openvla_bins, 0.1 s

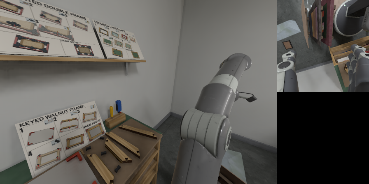R 449 138 517, 0 95 30, -90 13 -42, 152, tips 0 -92 176, 30 90 178, 0 90 178, -30 90 178. Base. Head -26 17. Camera 576, 0 -95 -30

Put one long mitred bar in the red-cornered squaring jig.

128 128 128 128 128 128 255 128 128 128 128 128 128 128 128 128 128 128 128 128 128 130 128 128
